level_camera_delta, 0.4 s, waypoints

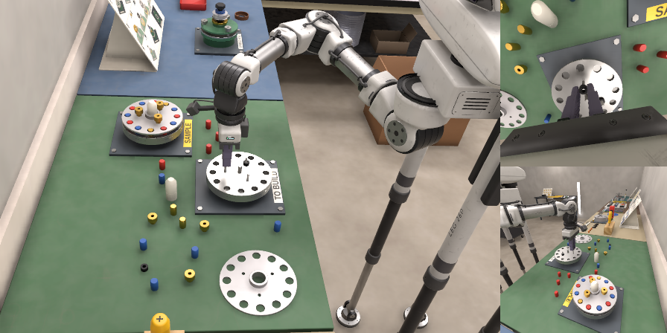R 6 775 922, 0 100 0, -8 0 100, 15. Base. Camera 1729, 5 65 76, 100 -8 0

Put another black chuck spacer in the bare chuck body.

R500503500500501500485 B499500500
